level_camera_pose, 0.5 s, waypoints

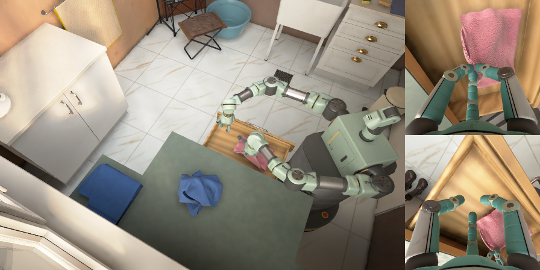R 155 1393 850, 0 100 -1, 97 0 -26, 35, tips 0 -26 146, 22 13 146, -22 13 147. L 290 1396 663, 2 99 13, 17 -13 98, 1, tips 0 15 146, 4 -1 148, -5 -2 147. Base. Camera 2183, 0 87 49, 100 0 0
R539848463500600499597500474035t500500500i500500500m500500500 L573849416502599513517487598001t500500500i500500500m500500500 B500500500

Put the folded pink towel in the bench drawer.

R541843463496600491599503489036i501501500m499500500 L575839413502599510526490596042t500471481i462521462m535519465
